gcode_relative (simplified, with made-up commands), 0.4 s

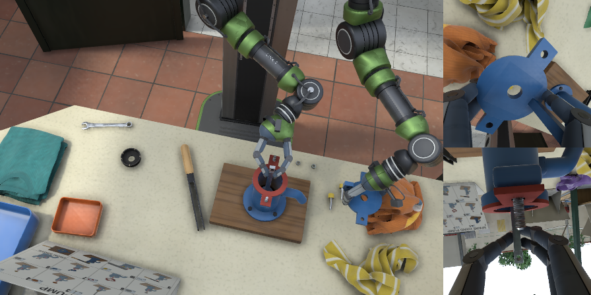R 555 117 240, 96 2 -28, -2 100 1, 6, tips 0 -12 145, 12 11 146, -12 11 146. L 551 370 160, 12 -17 -98, 48 -85 20, 66, tips 0 43 143, 12 -41 145, -12 -38 144. Camera 1038 64 1277, -45 -8 -89, -18 98 1

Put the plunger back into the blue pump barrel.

T1 G91 G1 X-0.2 Y0.7 Z-6.2 A-0.2 B0.0 C0.2 S9.4
T1 M100 (thumb) 0.0 -23.6 10.3
T1 M100 (index) 0.0 24.0 11.7
T1 M100 (middle) 0.0 24.6 12.0
T2 G91 G1 X0.2 Y-13.7 Z29.2 A0.0 B0.0 C0.0 S50.8
